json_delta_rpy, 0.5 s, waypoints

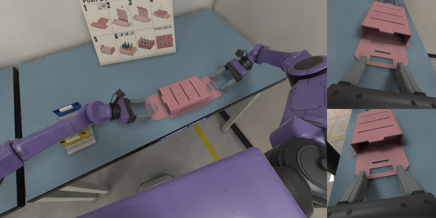R 482 -442 18, -5 84 -53, 100 6 0, 64. L 459 -61 18, 6 -87 -49, -100 -7 0, 64. Base. Head -20 60. Camera 112 -22 615, 47 -17 -87, -34 -94 0

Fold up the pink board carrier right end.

{"right": {"position": {"x": -0.3, "y": 5.8, "z": -2.2}, "rotation": {"roll": -0.3, "pitch": 0.1, "yaw": 0.0}}, "left": {"position": {"x": 0.0, "y": -6.7, "z": -2.2}, "rotation": {"roll": 0.0, "pitch": 0.1, "yaw": -0.1}}}
